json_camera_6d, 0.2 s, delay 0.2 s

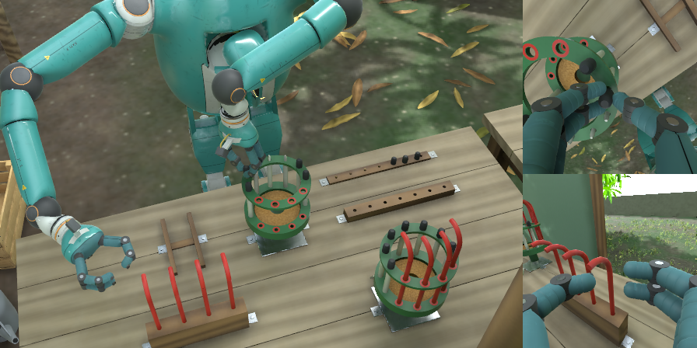R -282 201 1219, 79 51 -35, -61 61 -50, 26, tips 0 -22 130, 12 21 130, -12 21 130. L -38 -15 1380, 11 68 73, -87 -30 40, 5, tips 0 11 145, 12 -12 147, -12 -11 146. Base. Camera 1273, -4 -65 -76
{"right": {"position": [-0.282, 0.201, 1.219], "rotation": [0.038, -0.606, -0.794, -0.613, 0.614, -0.498], "gripper": 0.026, "thumb": [0.000, -0.022, 0.130], "index": [0.012, 0.021, 0.130], "middle": [-0.012, 0.021, 0.130]}, "left": {"position": [-0.038, -0.015, 1.380], "rotation": [-0.486, 0.676, -0.555, -0.868, -0.296, 0.399], "gripper": 0.005, "thumb": [0.000, 0.011, 0.145], "index": [0.012, -0.012, 0.147], "middle": [-0.012, -0.011, 0.146]}, "base": [0.000, 0.000, 0.000]}

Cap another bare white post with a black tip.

{"right": {"position": [-0.282, 0.201, 1.219], "rotation": [0.039, -0.606, -0.794, -0.613, 0.614, -0.498], "gripper": 0.026, "thumb": [0.000, -0.022, 0.130], "index": [0.012, 0.021, 0.130], "middle": [-0.012, 0.021, 0.130]}, "left": {"position": [-0.038, -0.011, 1.384], "rotation": [-0.486, 0.675, -0.554, -0.867, -0.296, 0.400], "gripper": 0.000, "thumb": [0.000, 0.007, 0.143], "index": [0.012, -0.009, 0.146], "middle": [-0.012, -0.009, 0.145]}, "base": [0.000, 0.000, 0.000]}
